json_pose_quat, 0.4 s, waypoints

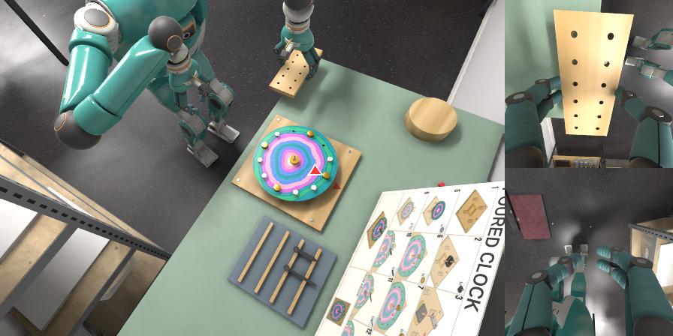R 405 -195 930, 1 2 -100, 0 -100 -2, 22, tips 0 -20 145, 12 19 146, -12 19 147. L 546 80 912, 0 1 -100, -99 -15 0, 73, tips 0 46 145, 12 -45 146, -12 -44 146. Base. Camera 910 -452 1594, -34 27 -90, 76 64 -10
{"right": {"position": [0.405, -0.195, 0.930], "rotation": [0.008, -1.000, -0.001, -0.005], "gripper": 0.022, "thumb": [0.000, -0.020, 0.145], "index": [0.012, 0.019, 0.146], "middle": [-0.012, 0.019, 0.147]}, "left": {"position": [0.546, 0.080, 0.912], "rotation": [0.005, -0.760, 0.650, 0.002], "gripper": 0.073, "thumb": [0.000, 0.046, 0.145], "index": [0.012, -0.045, 0.146], "middle": [-0.012, -0.044, 0.146]}, "base": [0.000, 0.000, 0.000]}

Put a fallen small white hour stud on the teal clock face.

{"right": {"thumb": [0.000, -0.020, 0.146], "index": [0.012, 0.020, 0.146]}, "left": {"position": [0.609, 0.079, 0.895], "rotation": [0.014, -0.760, 0.650, 0.000], "gripper": 0.058, "thumb": [0.000, 0.003, 0.133], "index": [0.012, -0.010, 0.140], "middle": [-0.012, -0.010, 0.139]}}
